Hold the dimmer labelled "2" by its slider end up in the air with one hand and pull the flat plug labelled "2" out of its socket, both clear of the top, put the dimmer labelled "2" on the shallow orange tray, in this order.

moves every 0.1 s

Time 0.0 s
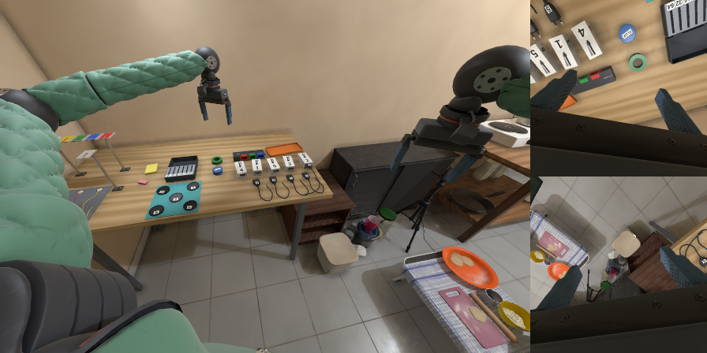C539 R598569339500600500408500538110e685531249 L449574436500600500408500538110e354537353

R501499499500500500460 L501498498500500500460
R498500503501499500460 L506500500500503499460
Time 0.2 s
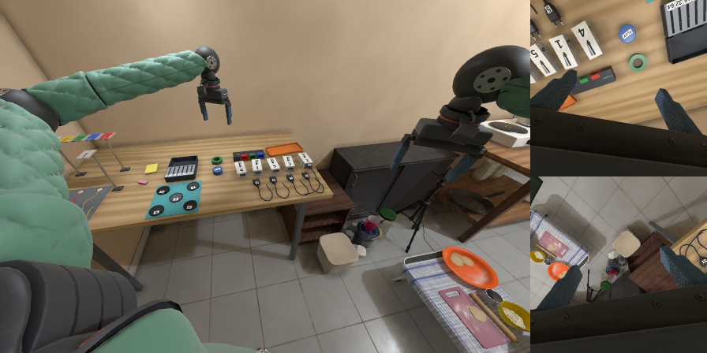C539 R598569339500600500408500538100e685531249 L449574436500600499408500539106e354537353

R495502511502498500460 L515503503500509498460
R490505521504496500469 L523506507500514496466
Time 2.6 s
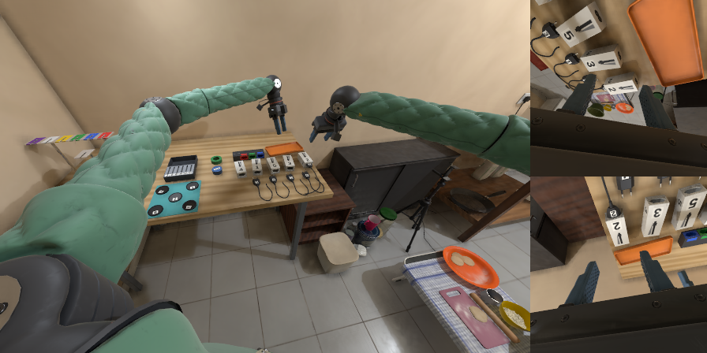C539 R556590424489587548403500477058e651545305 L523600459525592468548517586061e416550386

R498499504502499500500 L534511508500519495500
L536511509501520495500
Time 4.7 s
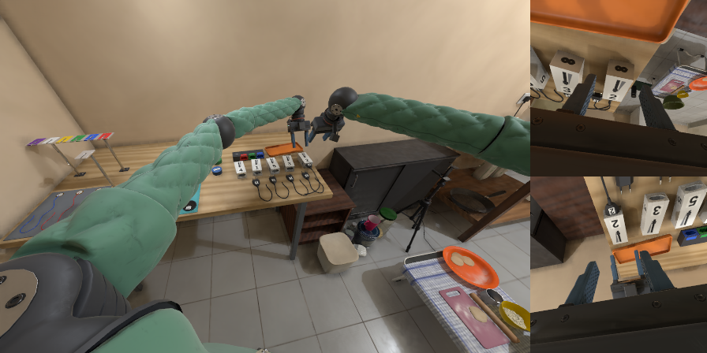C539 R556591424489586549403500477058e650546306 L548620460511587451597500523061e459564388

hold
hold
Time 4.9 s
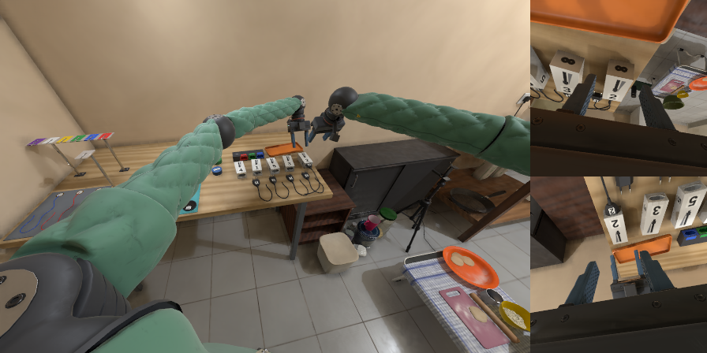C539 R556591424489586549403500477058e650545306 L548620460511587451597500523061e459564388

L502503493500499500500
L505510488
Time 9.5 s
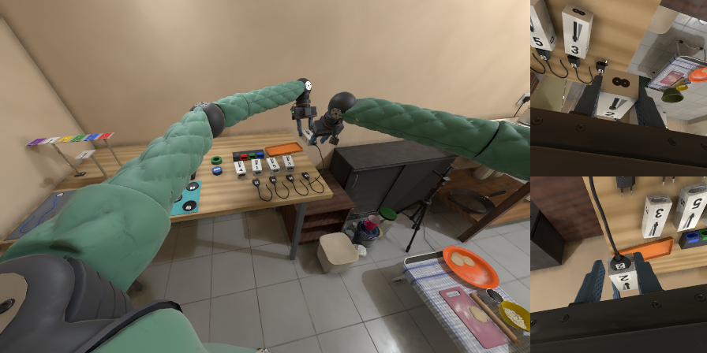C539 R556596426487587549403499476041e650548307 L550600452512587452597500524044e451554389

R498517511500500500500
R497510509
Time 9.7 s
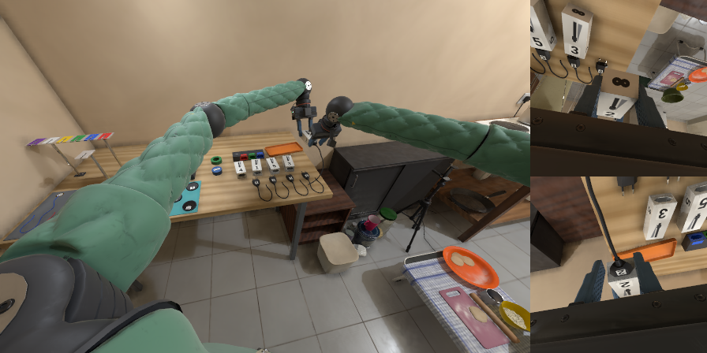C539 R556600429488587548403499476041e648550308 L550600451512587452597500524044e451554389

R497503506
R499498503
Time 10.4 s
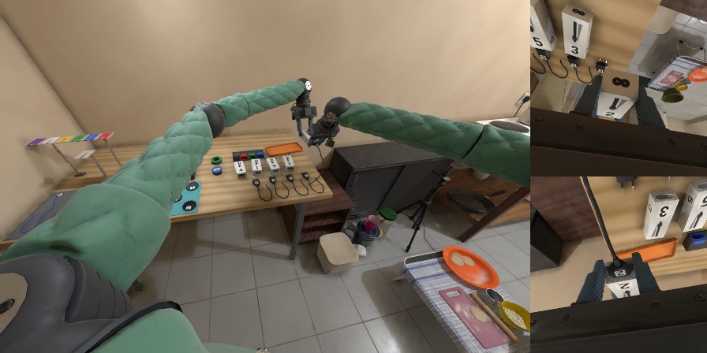C539 R555600430488587548403499476033e647551309 L550600451512587452597500524044e451554389

hold
hold
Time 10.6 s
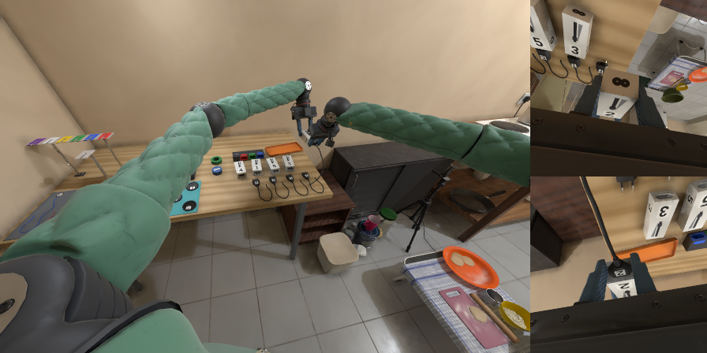C539 R555600430488587548403499476032e647551309 L550600452512587452597500524044e451554389

hold
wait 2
R501499497
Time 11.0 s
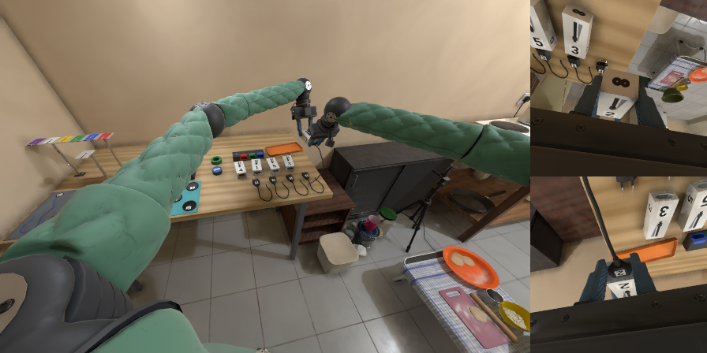C539 R555600430488587548403499476032e647551309 L550600451512587452597500524044e451554389

R501499494
R502499491
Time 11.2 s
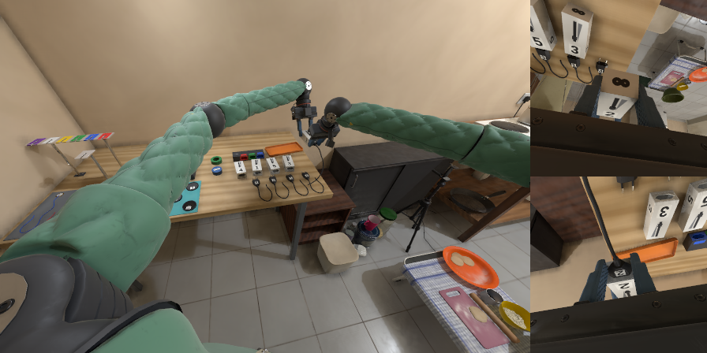C539 R555600430488587549403499476032e647551309 L550600451512587451597500523044e451554389

R503498487
R504498480
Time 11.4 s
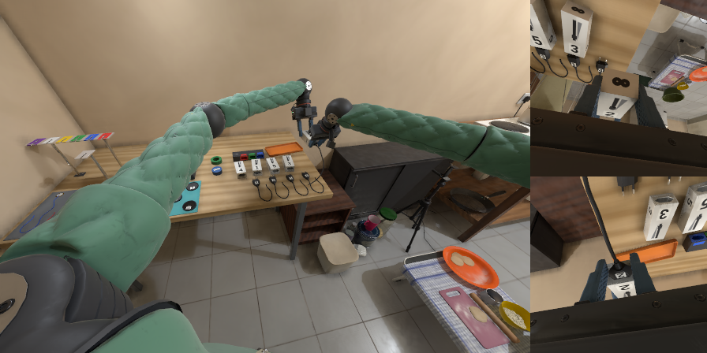C539 R556600428488586549403499476030e648551308 L551600451512586451597500524044e451554389

R505498474 L499498500
R507497472
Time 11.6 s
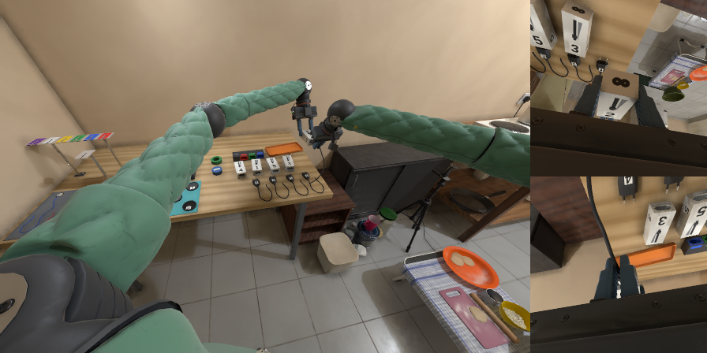C539 R557600424488586549403500476006e651551305 L551599451512586450597500523044e452554389

R507498471
R504498481
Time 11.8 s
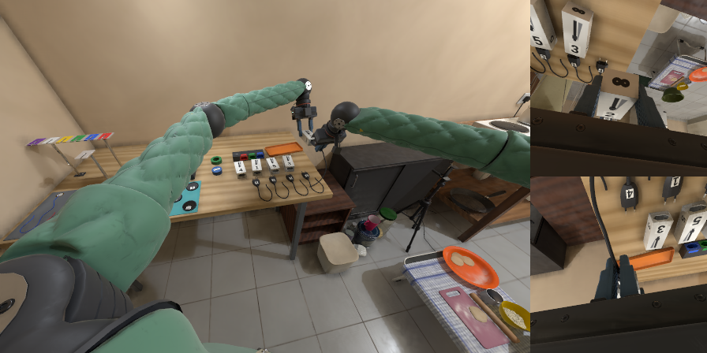C539 R558600418488586549403500476006e655551302 L550600451512587451597500524044e451554389

R501499493
hold
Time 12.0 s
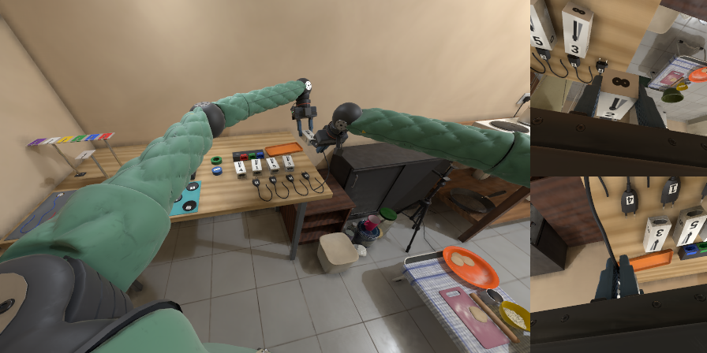C539 R558600417488587548403499476005e655551301 L550599452512587452597500524044e451554390

hold
hold
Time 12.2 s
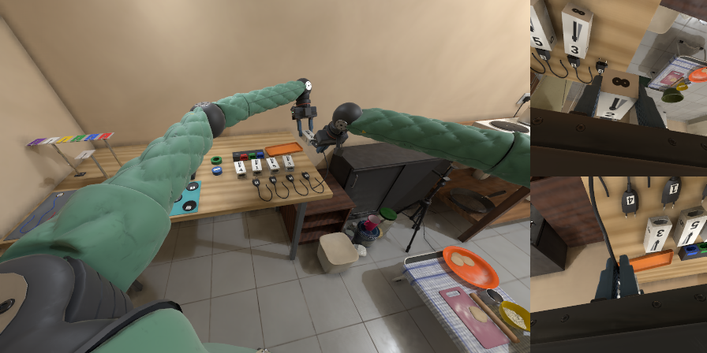C539 R558600417488587548403499476005e655551301 L550600451512587452597500524044e451554389

hold
hold
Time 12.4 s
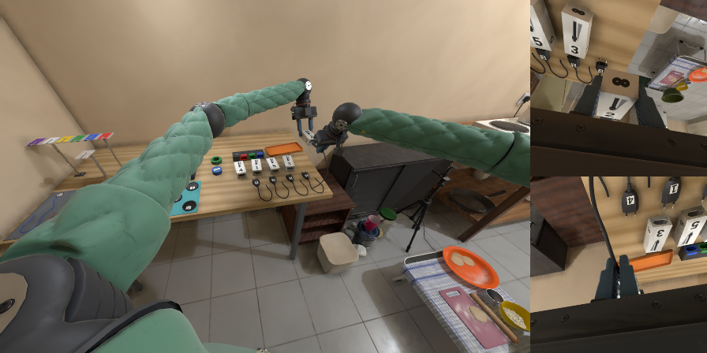C539 R558600416488587548403499476005e655551301 L550600451512587452597500524044e451554389

hold
hold
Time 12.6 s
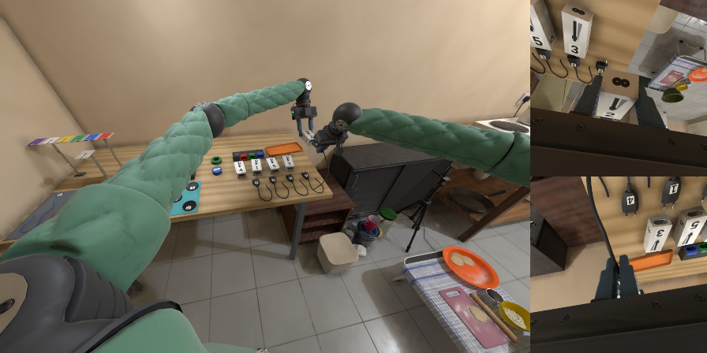C539 R558600416488587548403499476005e655551301 L550600451512587452597500524044e451554389

hold
hold
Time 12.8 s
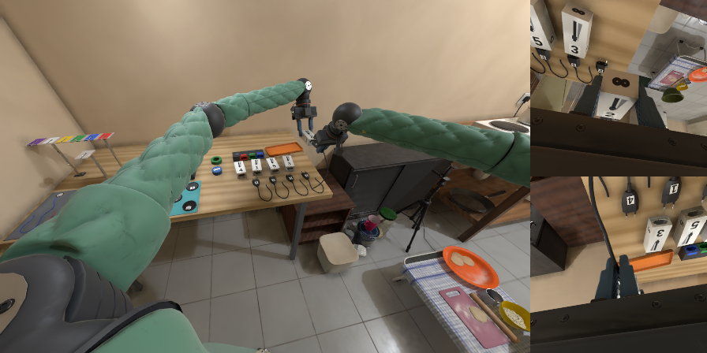C539 R558600416488587548403499476005e655551301 L550600451512587452597500524044e451554389

hold
hold
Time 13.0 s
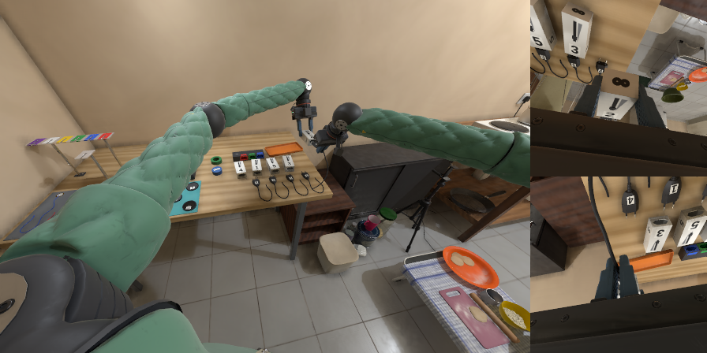C539 R558600416488587548403499476005e655551301 L550600451512587452597500524044e451554389

hold
hold
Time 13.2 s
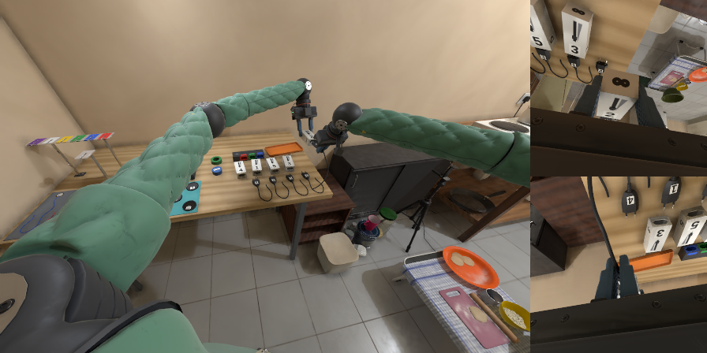C539 R558600416488587548403499476005e655551301 L550600451512587452597500524044e451554389

hold
hold
hold
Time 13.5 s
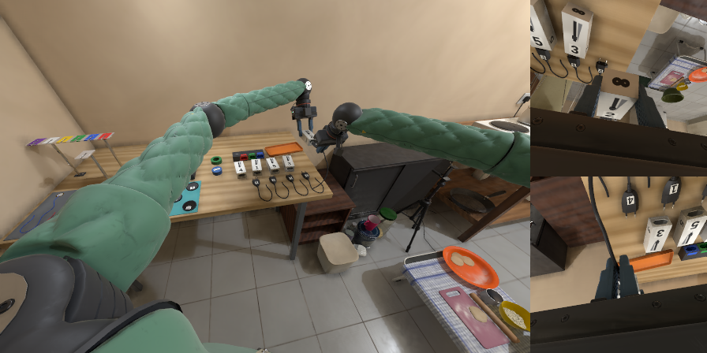C539 R558600416488587548403499476005e655551301 L550600451512587452597500524044e451554389

R501500496 L496500505500496500500
R501502494 L492502511500492500500
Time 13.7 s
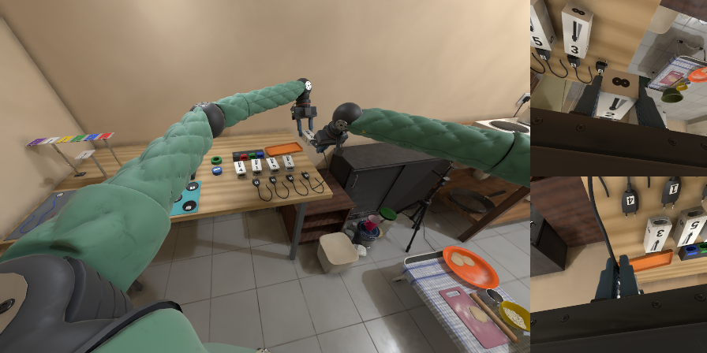C539 R558600416488587548403499476005e655551301 L550600452513587452597500525044e451554389

R499507499498500500500 L488504512500486500500
R497511506497500499500 L486505509501483500500
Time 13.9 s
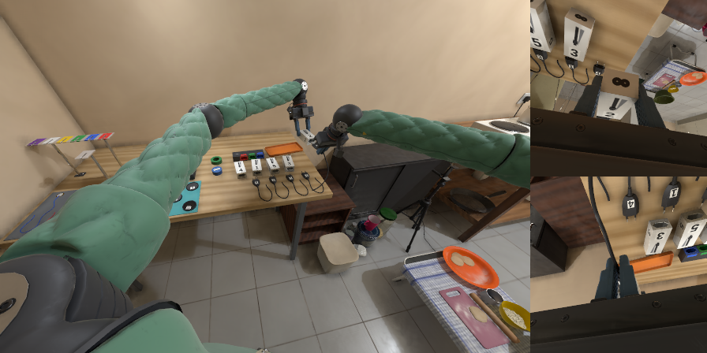C539 R558602416488587547403499476005e655551301 L548601455517587453594500534044e448555390

R496514511497500499500 L484507508500481500500e486509500
R495514512497500499500 L485507507500481500500e485508499
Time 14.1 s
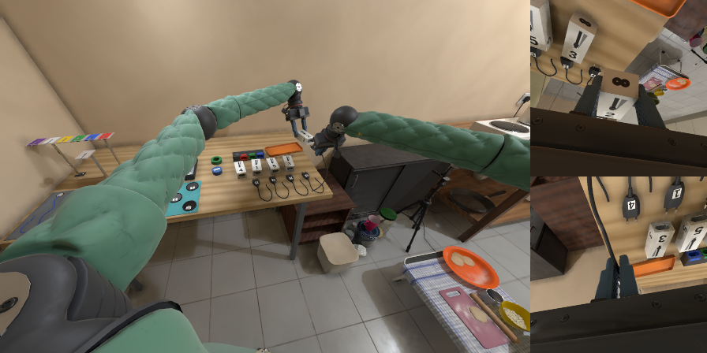C539 R558605418488588545403499476005e653553303 L545603457523587456588500547044e442557389

R496513511497500499500 L486506507500480500500e486508500
R497513511498500499500 L486506508500480500500e486510499
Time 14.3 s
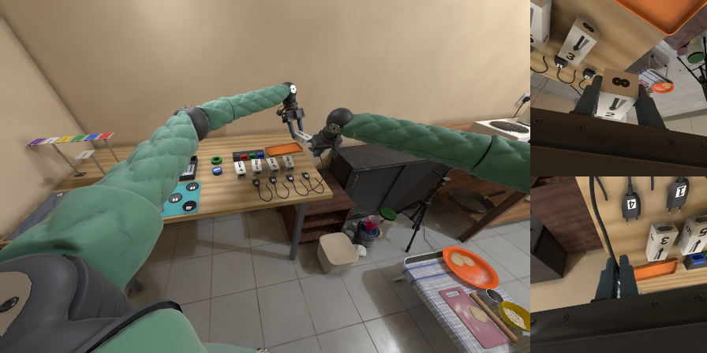C539 R557609421489590543403500476005e651554306 L542605459529587460581500559044e436557389

R496512511498500500500 L486506508500481500500e486508498
R497513511497500500500 L486506508500481500500
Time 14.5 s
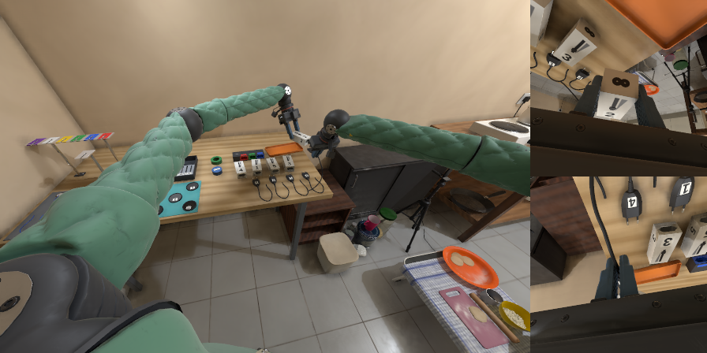C539 R556611423489590541403499476005e649555308 L539606461534587464572500570044e431558388

R497513511497500499500 L485506508500481500500
R496513511498500499500 L485506508500480500500
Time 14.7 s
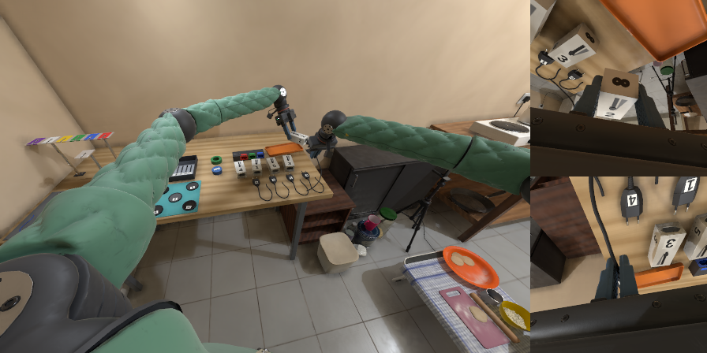C539 R555614426490591539403499476005e646556310 L535608463539587470561501579044e425559388

R496513510498500499500 L485506508501481500500
R497514510498500499500 L485506509501481500500
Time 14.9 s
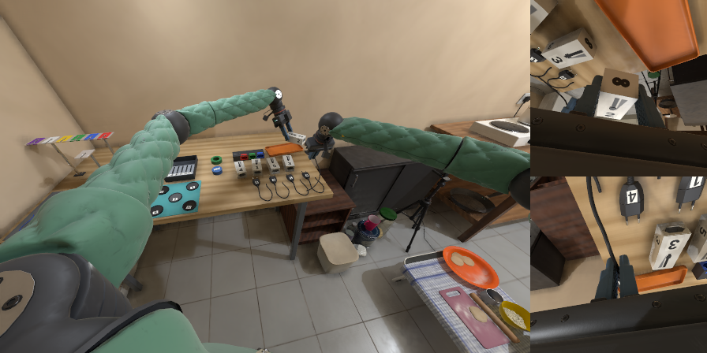C539 R555617429490592538403500476005e643557312 L532610465543587476549500587044e419560387

R498515510498500499500 L484506509500481500500e488504497
R498515509497500500500 L484507509500481500500
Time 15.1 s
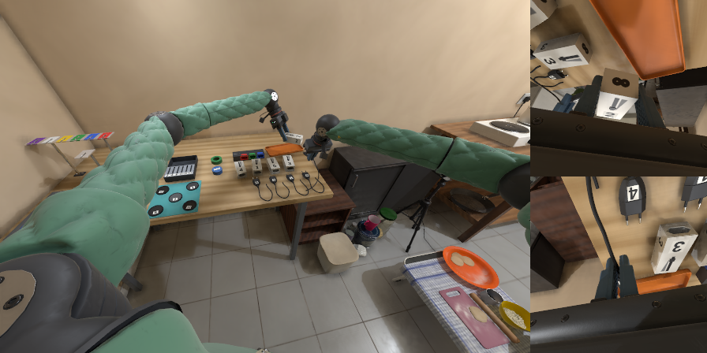C539 R554621431491593536403500476005e641559314 L529612467545587482536500593044e415560385

R498515506497500500500 L484508509500481500500
R499515503497500499500 L485510508500481500500
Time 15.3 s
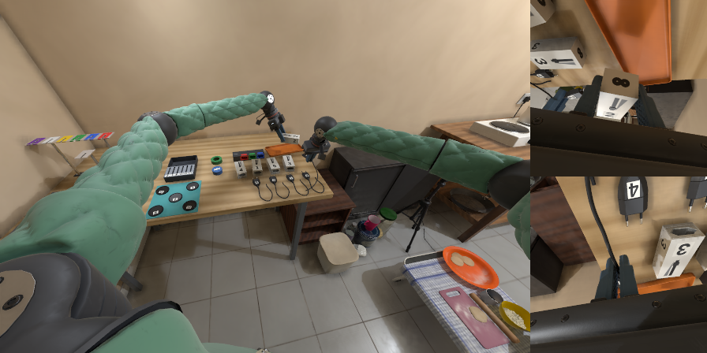C539 R554625433491594533403499476005e639561316 L526614469547587489523500597044e410560384

R499516501497500499500 L488510507501481500500
R500515499498500499500 L490509506501480500500
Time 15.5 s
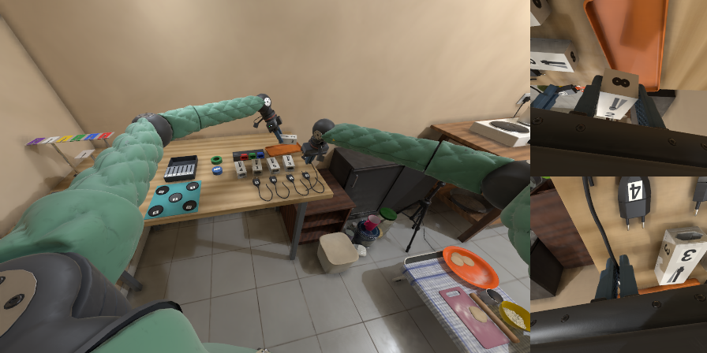C539 R553628433492595531403499476005e637562317 L523616471548587496509500600044e406561383

R501513498 L493510504500481500500e496503498
R501509498499500500500 L495511503500481500500
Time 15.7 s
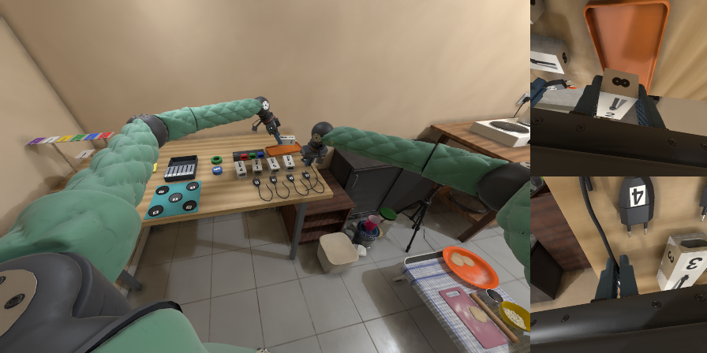C539 R554632433492595531403500476005e637564317 L521619472549587503494500600044e403561382

R501507498 L498513502500481500500
R501506499 L500515501500482500500
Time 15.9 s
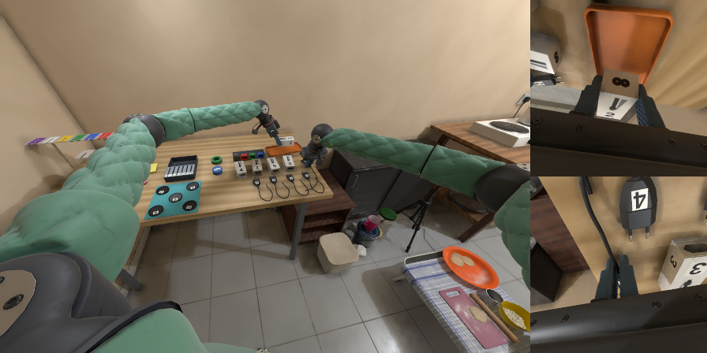C539 R554633433492595530403499476005e636565317 L521622473548587509480500598044e401561381

R500503499 L500515500500487500500
R500500499 L500514499501493500500
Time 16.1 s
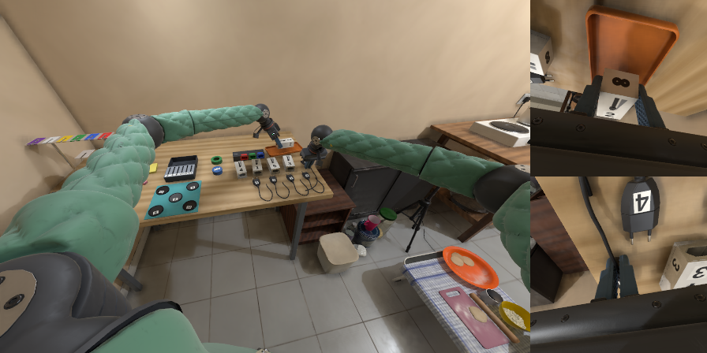C539 R554635433492595530403499476005e636565317 L521626474546587514470500596044e400561381

L500514499501497500500
L500512499e512508504
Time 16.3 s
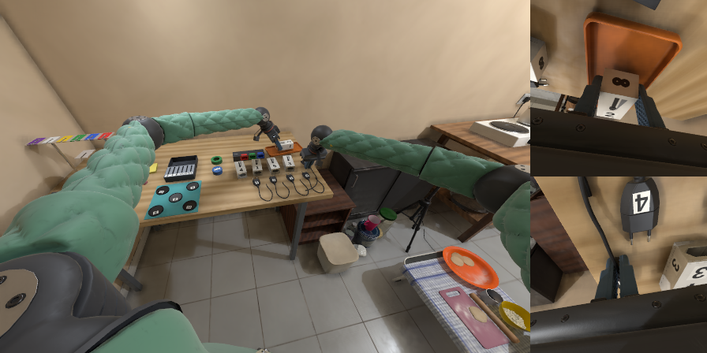C539 R554635433492595530403499476005e636565317 L521629474546587516468499595044e400563381

L500508499
L500500499500500500500
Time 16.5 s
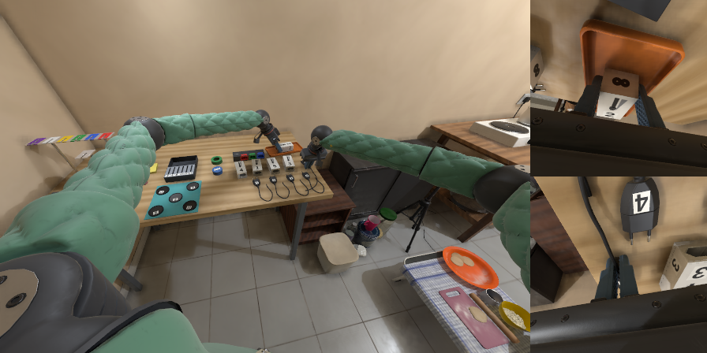C539 R554635433492595530403499476005e636565317 L521632474546587516468499595044e401563381

hold
hold
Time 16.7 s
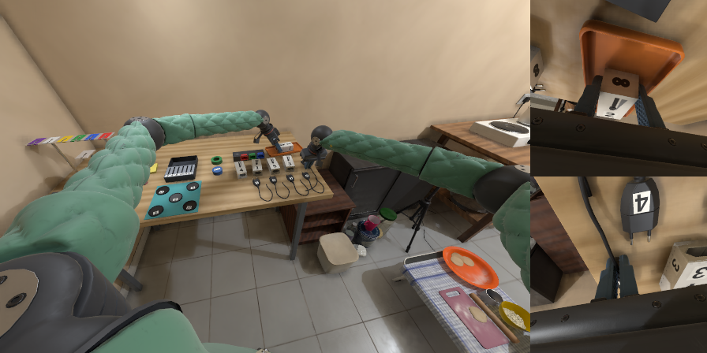C539 R554635433492595530403499476005e636565317 L520632474546587516468500595044e401563381

R500499499500500500523 L501498499500500501510
hold
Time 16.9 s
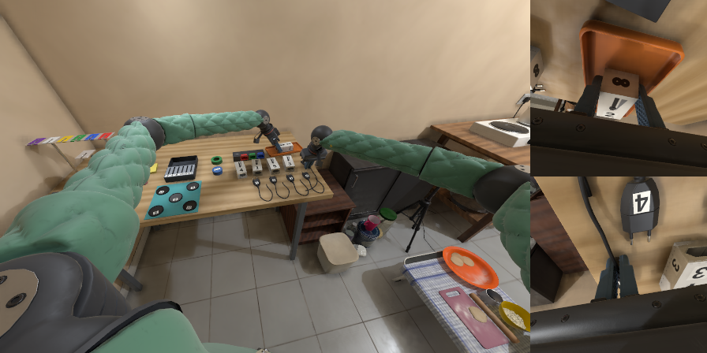C539 R554635433492595530403499476005e636565317 L520632474546588516468500595044e401563381

L501498498500500500500
hold
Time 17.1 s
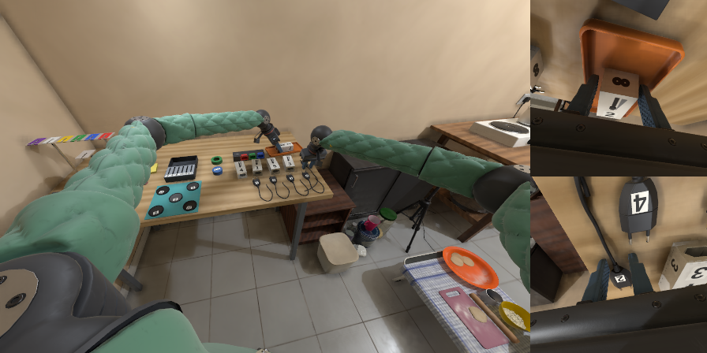C539 R553635433492595530403499476028e636565318 L521632474545588516468500595054e401563381

R501497498 L500497498
R502490496 L496490498
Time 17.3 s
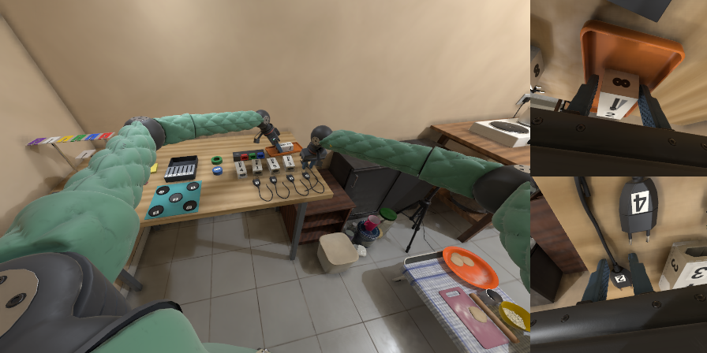C539 R554635433492595530403499476028e636565318 L521632474546588516468500595054e401563381

R502480493 L491481496
R503468489 L486470493
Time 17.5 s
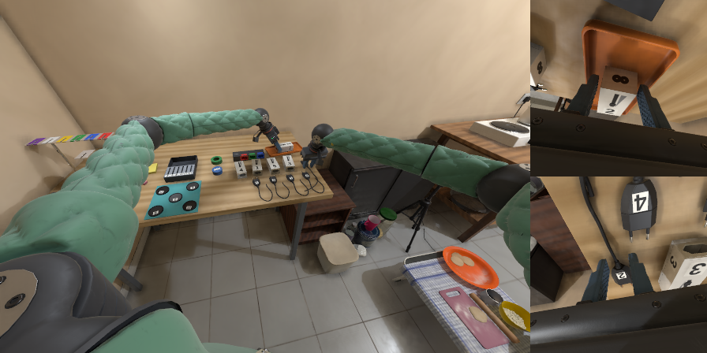C539 R554632432492595530403499476028e637564316 L519629473546588516468500595054e399562380

R503460486 L483463491
R503458486 L481460492e489488496
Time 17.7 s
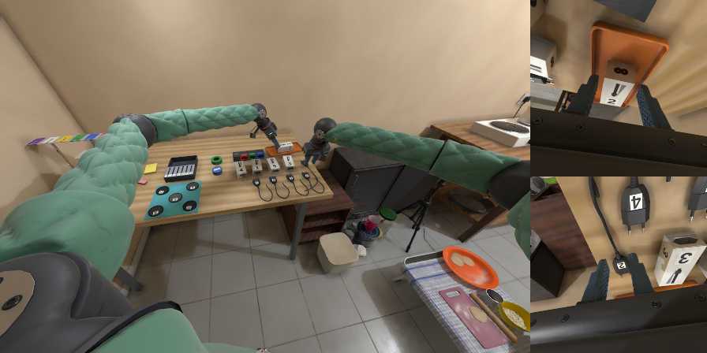C539 R555624429492595530403499476028e640559315 L515621472546588516468500595054e394559379

R503461487 L482464493e492490497
R503469490 L486471495e495492498
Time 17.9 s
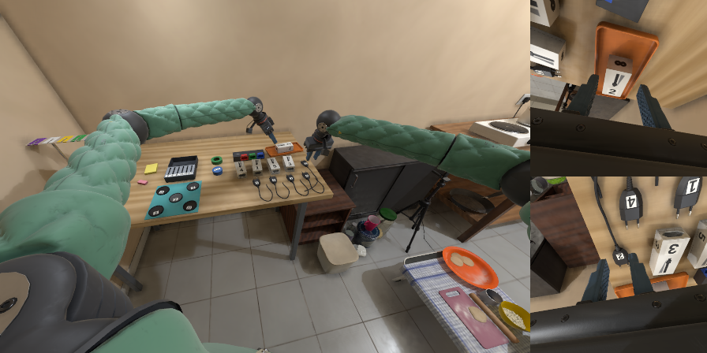C539 R555616427492595530403500476028e642556314 L511614471546587516468500595054e390556378

R503478493 L492480495
R501490496 L496490497
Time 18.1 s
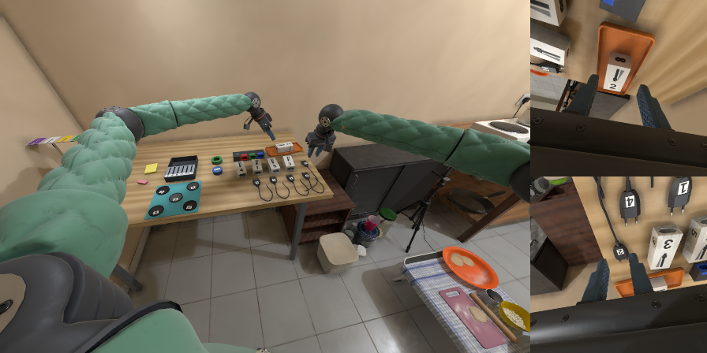C539 R556611426492595530403499476028e643553313 L509609470546588516468500595054e389553377

R501494499
hold
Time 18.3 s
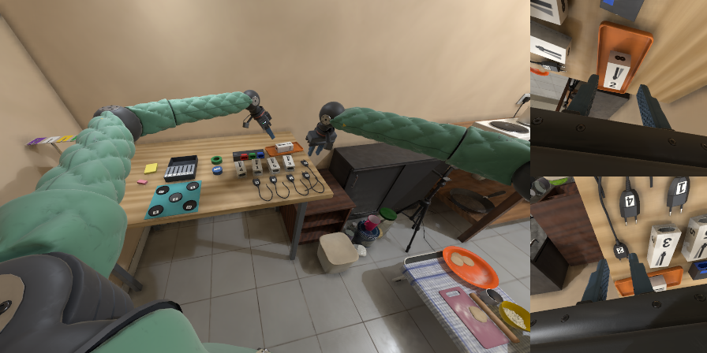C539 R556610426492595530403499476028e643552313 L509608470546588516468500595054e388553376

hold
hold
